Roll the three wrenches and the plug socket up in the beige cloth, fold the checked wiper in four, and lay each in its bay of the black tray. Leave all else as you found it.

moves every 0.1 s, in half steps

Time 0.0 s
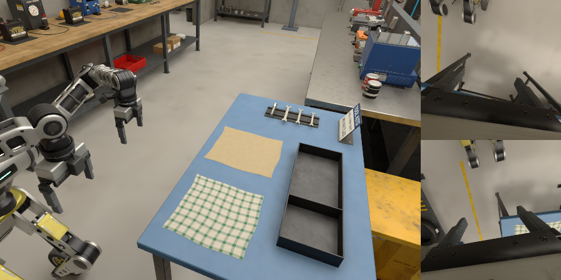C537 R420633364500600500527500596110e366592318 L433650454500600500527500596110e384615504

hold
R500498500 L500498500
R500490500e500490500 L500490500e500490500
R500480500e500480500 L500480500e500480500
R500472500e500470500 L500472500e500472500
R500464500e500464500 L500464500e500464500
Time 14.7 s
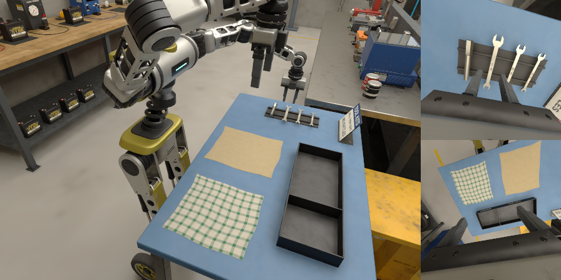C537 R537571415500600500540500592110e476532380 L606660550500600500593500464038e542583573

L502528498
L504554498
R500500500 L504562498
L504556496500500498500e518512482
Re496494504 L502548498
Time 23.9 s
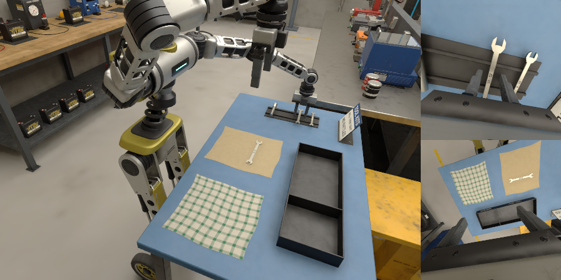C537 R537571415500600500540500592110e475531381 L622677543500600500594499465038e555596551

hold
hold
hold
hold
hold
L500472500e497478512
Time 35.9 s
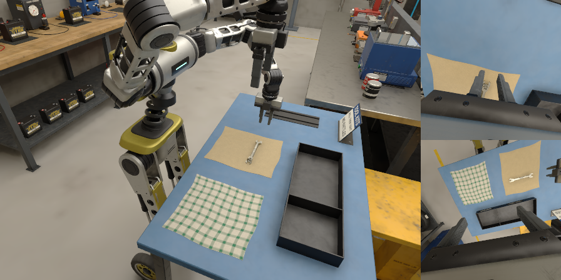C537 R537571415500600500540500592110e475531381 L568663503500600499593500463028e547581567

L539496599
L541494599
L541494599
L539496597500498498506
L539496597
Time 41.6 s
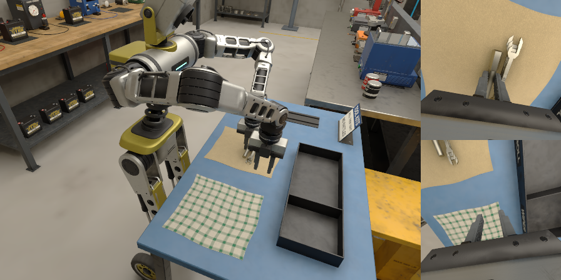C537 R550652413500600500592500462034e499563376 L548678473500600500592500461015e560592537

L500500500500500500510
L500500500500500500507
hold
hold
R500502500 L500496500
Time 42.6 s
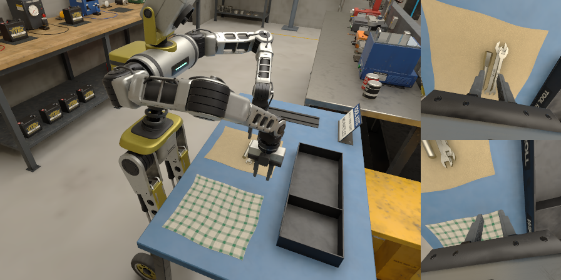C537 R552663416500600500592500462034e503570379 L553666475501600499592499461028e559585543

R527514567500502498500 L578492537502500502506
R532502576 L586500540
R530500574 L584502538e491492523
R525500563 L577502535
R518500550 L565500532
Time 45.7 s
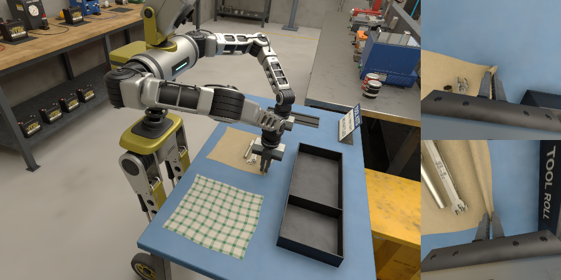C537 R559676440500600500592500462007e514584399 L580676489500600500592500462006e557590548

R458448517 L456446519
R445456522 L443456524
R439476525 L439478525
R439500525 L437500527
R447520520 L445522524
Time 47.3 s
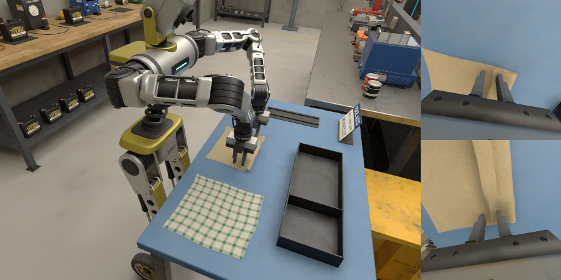C537 R536678450500600500592500462024e514576399 L556678499500600499592500462024e550589562

R472502513 L477502509
R464502516 L466502512
R462498516 L462500516
R460490518e498500496 L462496516
R458464519e495486491 L462478516502500500500
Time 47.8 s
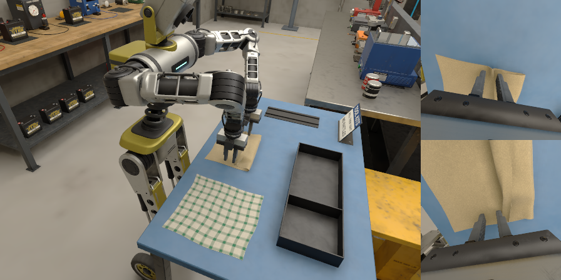C537 R527678453500600500592500462024e514575401 L548678502500600499592500462024e547590567

R452442519498500500510 L462458516502500500510
R439450525 L457450521
R428472530 L453456525
R447488522 L464474518
R473496509 L481490510
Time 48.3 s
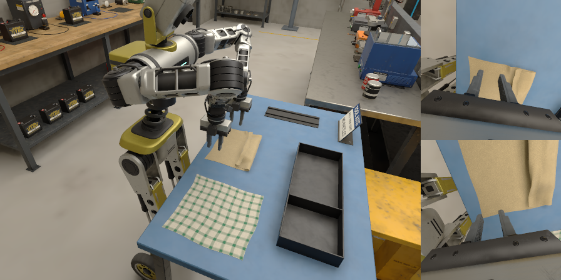C537 R511667460500600500592499462034e514568404 L536667508500600500593500462034e539588576

R492498503
R498500502
L500500500
hold
R500504500 L498504500
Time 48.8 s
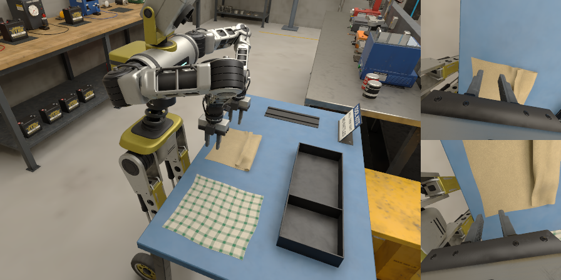C537 R509667461500600500592500462034e514568404 L535667509500600500592500462034e539588576

R500526496 L482524500500498500500
R501548494500496502500 L466544500500496500500
R501552494e508544499 L468550502
R502542496502498500500e504550484 L477544503
R500526498e501536490 L488530503
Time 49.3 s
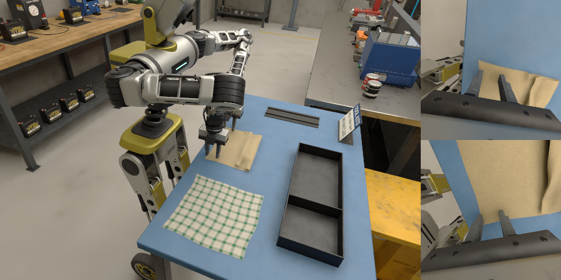C537 R510678460499600500593501464034e515577404 L528678509500600500593500464034e541592573

R500514498500500500491e500518496 L496516502500498500492
R502506500e500508498 L502508500
R502502498500500500491 L504504500500500500490
R504504498
R504504498500500500493 L504504498500500500493
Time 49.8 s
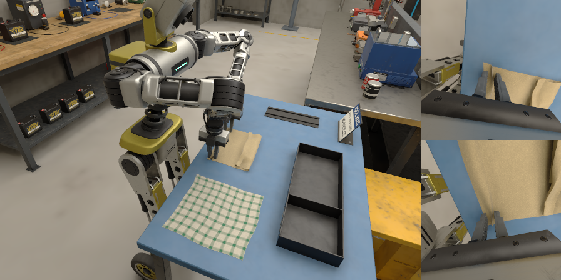C537 R510679460499600500593501464009e515580403 L528679509500600500593500464009e541593573

R504502496 L506504499
R504502496500500500495 L506504499500500500495
R504504496 L506504499500500500495
hold
L504504500
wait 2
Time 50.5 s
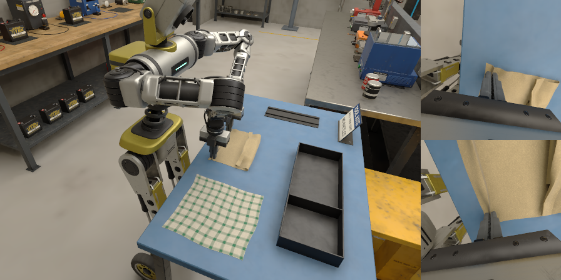C537 R511679459499600501593501464003e515579402 L529679509500600500593500464002e542593572

R513478493 L513476495
R523452491 L525448491
R527436489 L532430485
R534432486 L536428484
R544440481e483458474 L549436479
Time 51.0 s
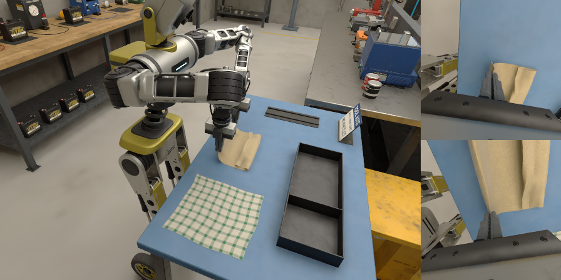C537 R517666456500600500593501464002e512571397 L536665506500600500593500464002e541588574

R555450476 L561446475
R563458473 L568454471
R565466473 L572464470
R565484473 L572484470
R565502473 L570504470
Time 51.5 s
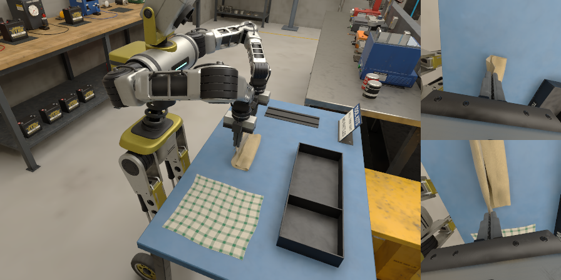C537 R532656450499600500593501464002e509567391 L552654499500600500593500464002e546583568

R565516473 L570518472
R563524473 L568526471
R555532476 L559532475e525506461
R544536481 L551536480e522504464
R534538488 L536542486
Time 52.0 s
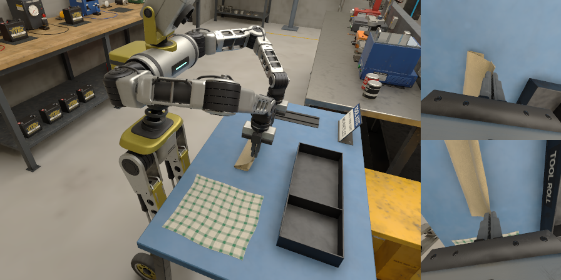C537 R550663443499600500593501464002e511575392 L572662491499600500593501464002e553585556

R523542491 L523548491
R517544492 L519548494
R515544494 L517548494
R515544494 L515546494
R515540494 L515542494
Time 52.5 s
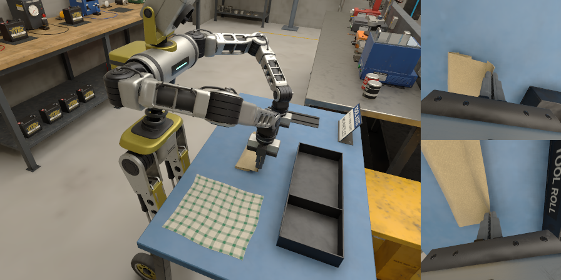C537 R555674441499600500593501464002e513585394 L577674489500600500593501464002e556591550

R508524497 L508526497
L502508498
L500500500500500498500
hold
hold
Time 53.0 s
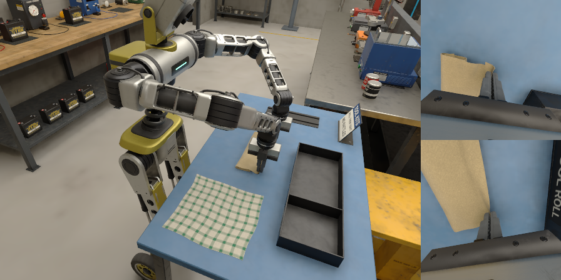C537 R556678440499600500593501464002e513587395 L578678488500600500593500464002e556592549

R506502497500500500511 L508500497500500500511
R513502493500500500522 L515500496500500500522
R517502494 L517502492
R521500492 L519502490
R529500489 L527500489
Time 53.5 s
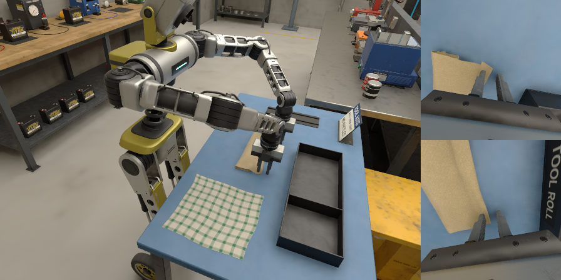C537 R560679439499600500593501464024e513589396 L582679486500600500593500464024e557593546

R536500484 L536498486
R538496484 L538496484
R534484486 L532484485
R511452491 L511452491e502476500
R487426494 L487424492e498458518
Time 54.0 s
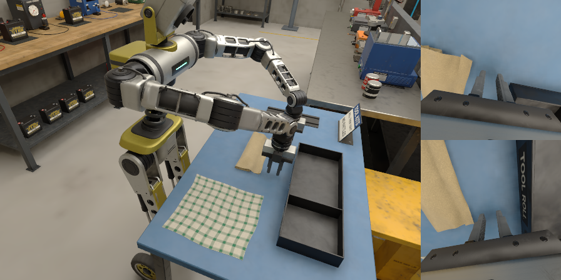C537 R568674435499600500593501464024e514588398 L590673483500600500593500464024e559592542

R459432471 L459432473e502464504
R438458445500502500500e464440425 L438458447e504478480
R430480428500502500500e455456418 L427482429e512494461
R428494421500502500506e447470419 L426494423500502500506e510498449
R426500421 L426498423e511498441
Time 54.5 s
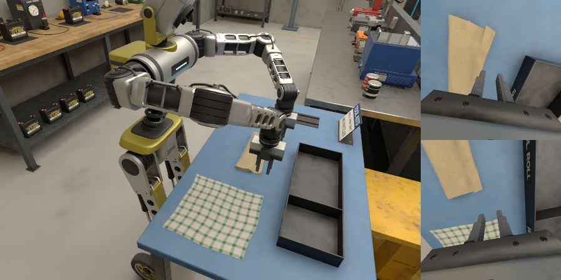C537 R552663420500600500593500463031e503575378 L573663468501600500593500463026e560586536

R426500421 L426498423
R426500421 L424500423
R426498421500500502503 L424500423498500502504
R426500421e413510432 L426498423
R428500421e405522435 L426498423500502500500
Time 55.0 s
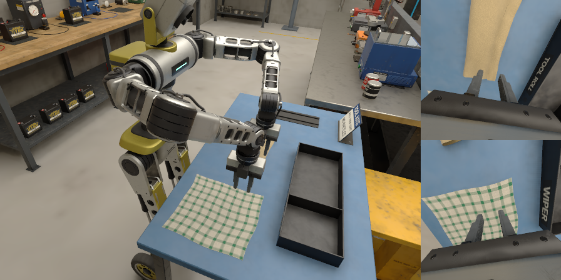C537 R531662398500600500593500463033e482572358 L553662447500600500593500463034e561588516

R428500421500502500500e398526444 L426500421
R428500421500502500507e391524453 L426500423500500500506
R428500421e391526466 L426498423
R428498421e386526475 L428498423
R430498426 L430498428498502500500
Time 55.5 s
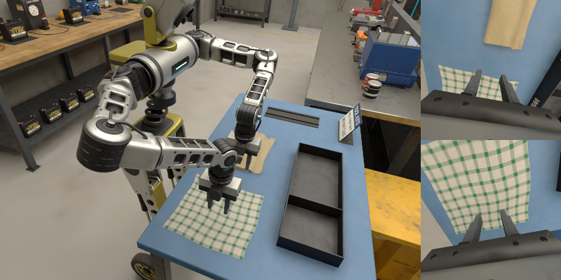C537 R511662376500600500593500462040e451579346 L532662425500600501593500463040e555590491

R437500434 L435498434
R459500455498502502500 L459498457
R482500478 L480500480
R495500493 L495500493
hold
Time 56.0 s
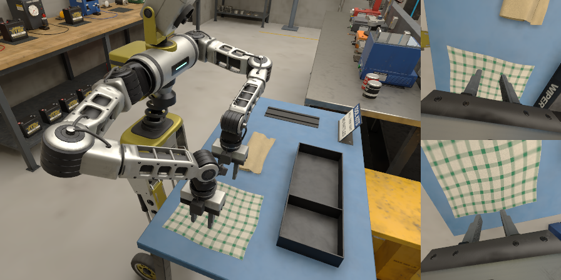C537 R502662366500600500592500462040e437582346 L522662415500600500592500462040e548591480

R500500500
hold
R502504500 L502504500
R502522500 L502524500
R502544500 L502546498e494518495
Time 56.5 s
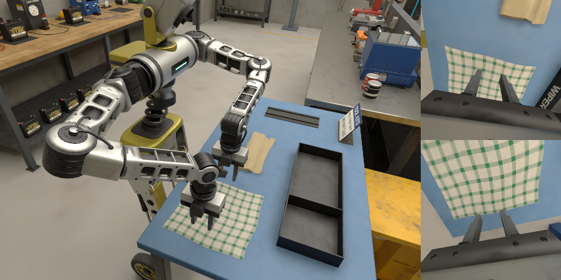C537 R502664366500600500592500462040e438582346 L522664415501600500592499462040e548593480

R502560500 L502560498500500502500
R502562500 L502562498
R502548500500500498500 L502550500
R500532500 L502532500
R500518500 L500520500
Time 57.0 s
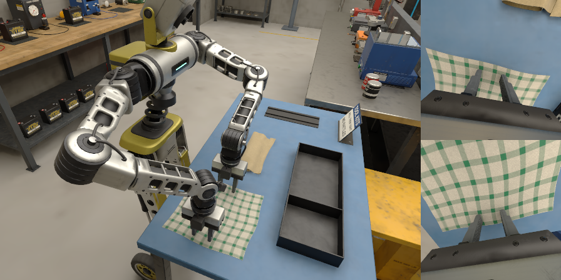C537 R502678366500600500592500462040e443586346 L523678415500600500592500462040e546600479

R500510500500500500490 L500512500500500500490
R500506498 L502506500
R502502498500500500484 L502504500500502500490
R504502498 L502504498500502500490
R504502498500500500490 L504504498502500500490
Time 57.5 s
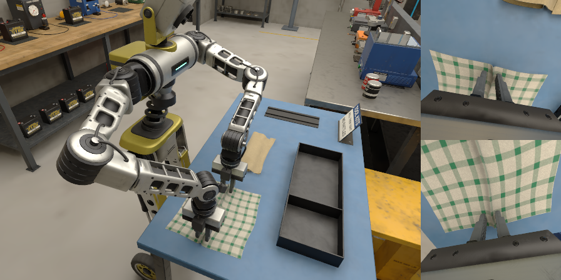C537 R503679366500600500592500462020e444586346 L523679414500600500592500461020e546601479

R504502498 L504504498502500500490
R504502498500500500495 L504504498500500500490
R504502498500500500495 L504504500500500500495
R502502498 L506504501
hold
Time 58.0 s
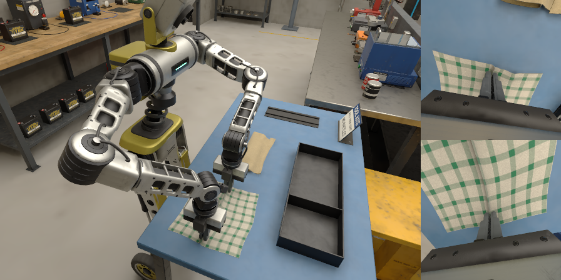C537 R503679365500600500592500462003e445586346 L524679414500600500592500461003e545601479

hold
hold
R502472498 L502476500
R504442496 L504444498
R509420495 L510420497e513450506
R515410492 L517410494e511446505
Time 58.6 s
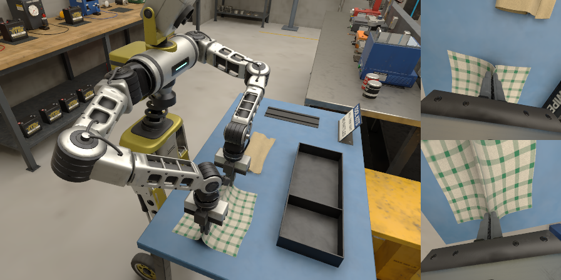C537 R505668365500600500592499462003e441584346 L525668414500600500592500461003e547595479

R530410487 L529408489500498500500e509448505
R532420485 L532418487
R502456498 L504454498
R466496514 L468494515
R441530523 L441530523
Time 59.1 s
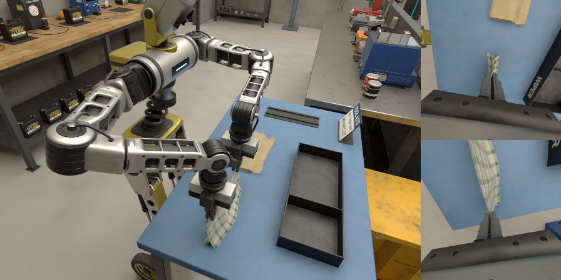C537 R506653364500600500592500462003e438581346 L527652413500600500592500462003e549586481

R433552527 L432552529
R430564528 L430562528
R432564529 L432564529
R439560525 L439560527e487528488
R445556522 L445556524e485524486
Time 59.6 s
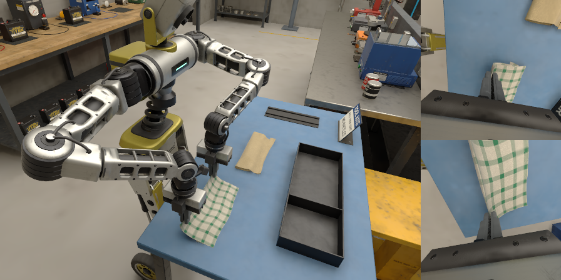C537 R488669372500600500592500462003e425586348 L508668421500600500592500462003e547594478

R451550521 L451550521
R460542518 L460544518
R477524509 L477524509
hold
hold
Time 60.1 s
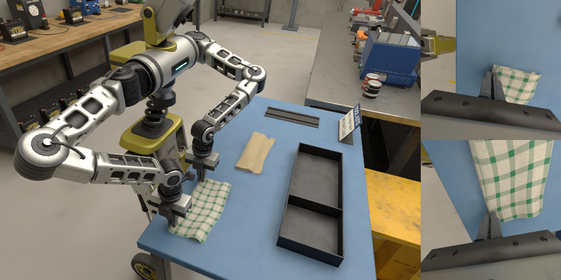C537 R479678375500600500592499462003e421588349 L500677424500600500592500462003e544599476

hold
R500500500500500500521 L500500500500500500521
hold
hold
hold
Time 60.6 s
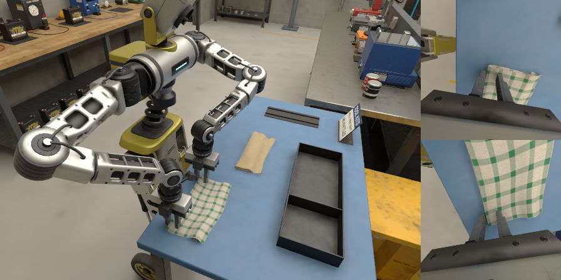C537 R479678375500600500592500461024e421588349 L500677424500600500592500462024e544599476

R500484500 L500492500
R500456500 L500480500
R504444502500496500500 L502464502
R507454507500490500500 L506450505
R511470509500482500505 L515452512500500500506
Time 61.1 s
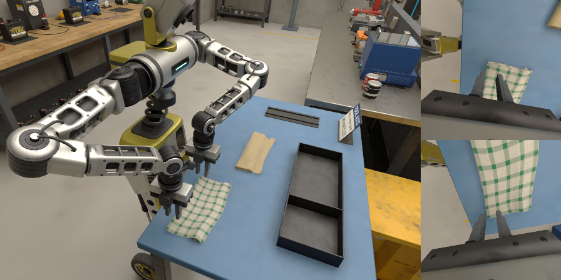C537 R480667376501600500594499467024e417587351 L500668425500600500592500462024e546595477

R515484512500472500500 L529466525
R515490512500466502500 L538482535500502500511
R515494514500466502500 L544492539
R517496514500466500506 L546496541502500500506e529486550
R518496516500466500500 L546496541e525482547
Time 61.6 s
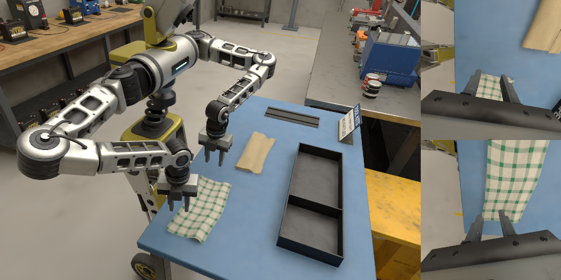C537 R485664380500600500600500498035e423586349 L512664435500600500592500461042e553591489

R519496514500466500500 L546496541500500500505
R519496514500466500500 L546496541
R518496516500466500506 L546496539500500500506
R516496516500466500500 L544498539
R517496514500466500500 L544498541500500500506
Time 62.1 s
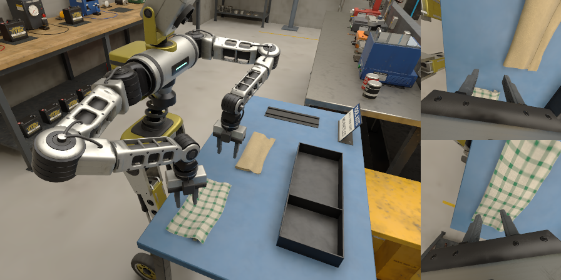C537 R489663384500600499595500531041e431586347 L524663446500600500592500461059e559588504

R519496514502466500500 L546496541
R519498514500466500506 L546496539502500500506
R519498514500466500500 L546496539
R516496516500466500500 L546496541500500498506e506488555
R516494516500466500500 L546496541e500484552
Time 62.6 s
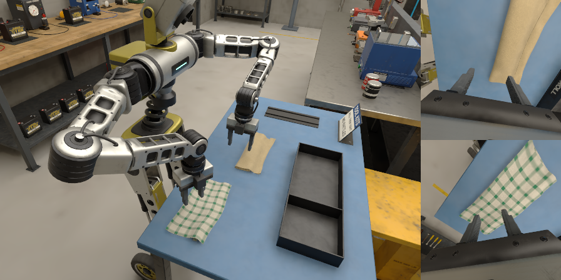C537 R494662388500600500580500560047e440585346 L537662458500600500592500461071e562585520

R518496516500466500506 L546496541500500500505
R519496514500466500500 L544496539
R517496514500466500500 L544496539500500500508
R517496514500466500500 L544496539
R519496514500466500507 L537496532
